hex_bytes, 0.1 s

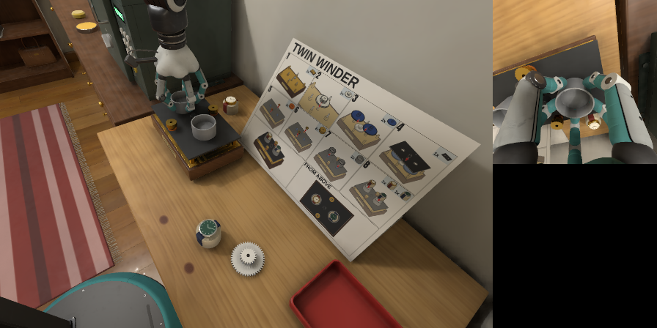R -150 400 566, 0 100 0, 61 0 79, 52, tips 0 -34 146, 32 -10 146, 20 27 146, -20 27 146, -33 -10 146. Camera 505, 4 76 65, 100 -5 0

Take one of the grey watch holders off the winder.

8058047D7800800800C4A800800800800800800800800800800800800800800800
